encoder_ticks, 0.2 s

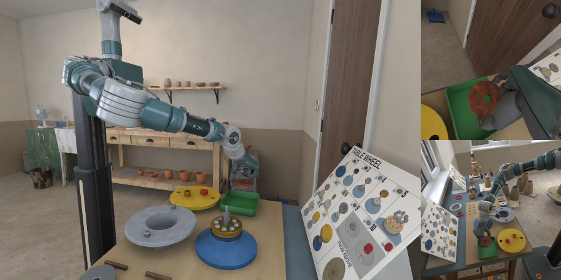R joints 72 30 -96 80 81 -35 11, 593 19 112, -14 14 -98, 74 67 -1, 49, tips 15 4 125, 15 91 126, 7 45 63, -10 43 56, -22 42 51. Torso joints 797. Base. Camera 701 -738 400, -29 94 -17, 95 30 1
2869,2388,956,2955,2974,1647,2177,49,15,4,125,15,91,126,7,45,63,-10,43,56,-22,42,51,797,0,0,2048

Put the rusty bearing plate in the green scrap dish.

2839,2357,945,2905,2988,1677,2135,33,17,26,123,16,72,126,7,44,63,-11,44,55,-22,42,51,797,0,0,2048
